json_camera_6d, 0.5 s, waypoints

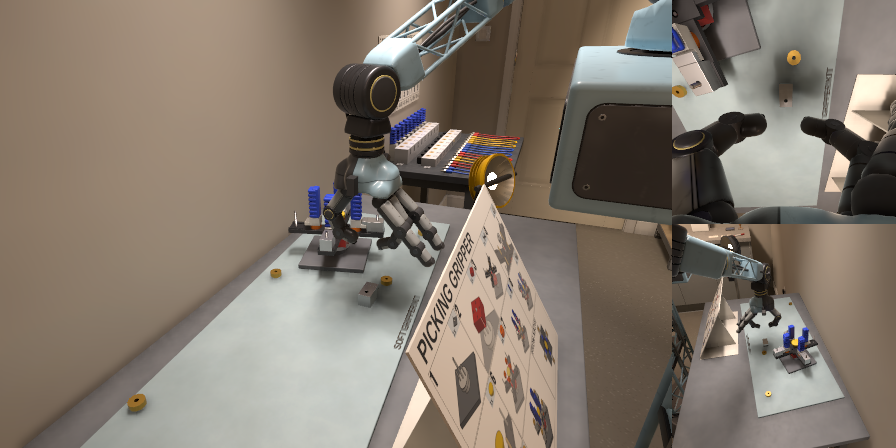R 59 37 784, 4 90 43, 88 18 -45, 39, tips 0 -32 158, 30 124 157, 0 30 160, -30 125 157. Camera 505, -4 -90 -43
{"arm": {"position": [0.059, 0.037, 0.784], "rotation": [0.478, -0.399, 0.783, 0.878, 0.177, -0.445], "gripper": 0.039, "thumb": [0.000, -0.032, 0.158], "index": [0.030, 0.124, 0.157], "middle": [0.000, 0.030, 0.160], "ring": [-0.030, 0.125, 0.157]}}

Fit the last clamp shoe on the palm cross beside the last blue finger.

{"arm": {"position": [0.062, 0.134, 0.820], "rotation": [0.415, -0.401, 0.817, 0.909, 0.156, -0.385], "gripper": 0.039, "thumb": [0.000, -0.032, 0.158], "index": [0.030, 0.123, 0.158], "middle": [0.000, 0.030, 0.160], "ring": [-0.030, 0.124, 0.157]}}
